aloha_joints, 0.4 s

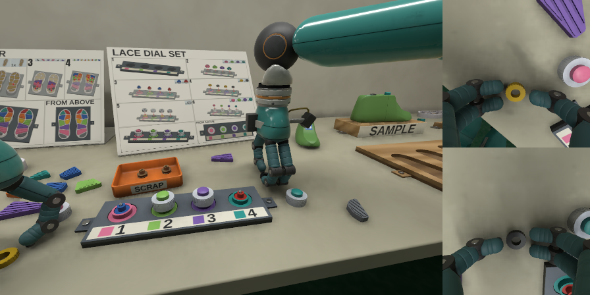R joints 77 55 -66 93 80 -85 -121, 500 -200 853, -1 -1 -100, -100 9 0, 30, tips 0 -24 130, 12 23 131, -12 23 131. L joints 76 61 -70 114 -100 83 24, 413 178 853, 0 -1 -100, 69 -72 0, 30, tips 0 24 130, 12 -23 131, -12 -23 131. Torso joints 468. Base. Head -15 22. Camera 197 -24 1055, 90 -24 -37, -26 -97 0
[1.318, 1.058, -1.222, 1.994, -1.752, 1.440, 0.412, 0.24, 0.000, 0.024, 0.130, 0.012, -0.023, 0.131, -0.012, -0.023, 0.131, 1.337, 0.952, -1.159, 1.625, 1.401, -1.492, -2.110, 0.24, 0.000, -0.024, 0.130, 0.012, 0.023, 0.131, -0.012, 0.023, 0.131, 0.468, 0.000, 0.000, 0.000, -0.262, 0.383]

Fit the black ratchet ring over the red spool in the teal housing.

[1.309, 1.053, -1.227, 1.988, -1.764, 1.432, 0.410, 0.22, 0.000, 0.021, 0.130, 0.012, -0.020, 0.130, -0.012, -0.020, 0.131, 1.329, 0.946, -1.163, 1.617, 1.392, -1.482, -2.113, 0.22, 0.000, -0.021, 0.129, 0.012, 0.021, 0.131, -0.012, 0.020, 0.131, 0.468, 0.000, 0.000, 0.000, -0.264, 0.383]
